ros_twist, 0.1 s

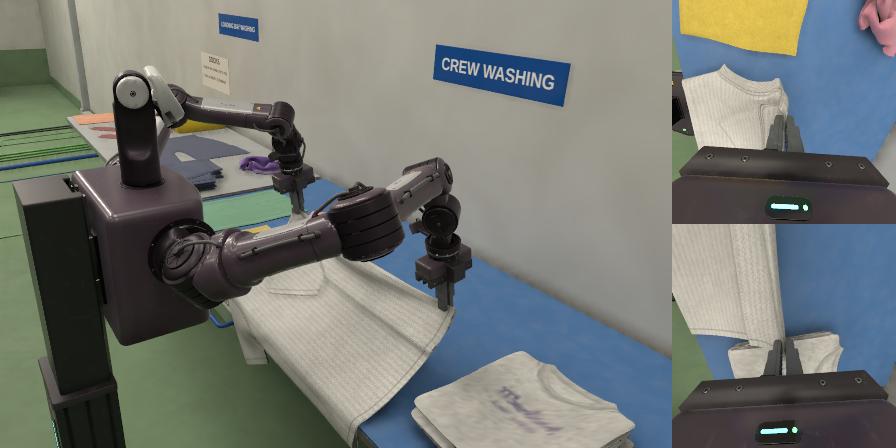R 555 -317 1022, 18 0 -98, 98 -1 18, 5. L 565 293 1022, 18 0 -98, 98 -1 18, 4. Base. Camera -216 -1032 1629, 52 76 -39, 83 -56 2

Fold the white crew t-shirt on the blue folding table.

right_twist: {linear: {x: 0.004, y: -0.004, z: -0.003}, angular: {x: 0.00, y: 0.00, z: 0.00}}
right_gripper: {position: 0.007}
left_twist: {linear: {x: 0.004, y: -0.004, z: -0.001}, angular: {x: 0.00, y: 0.00, z: 0.00}}
left_gripper: {position: 0.005}
cmd_vel: {linear: {x: 0.169, y: 0.002}, angular: {z: 0.00}}
